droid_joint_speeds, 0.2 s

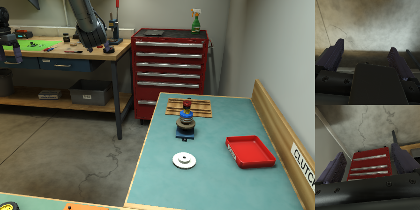R joints 18 6 -39 90 7 -93 28, 517 -70 206, 28 -12 -95, -3 99 -13, 94. L joints -28 -3 8 128 3 -100 -12, 268 287 185, 0 0 -100, 0 -100 0, 94. Torso joints 772. Base. Camera -609 -759 522, 85 27 -46, 30 -95 0

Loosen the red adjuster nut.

[0.08, 0.55, -0.22, 0.32, -0.02, 0.34, 0.03, 0.00, 0.00, 0.00, 0.00, 0.00, 0.00, 0.00, 0.00, 0.00, 0.000, 0.000, 0.000, 0.00]
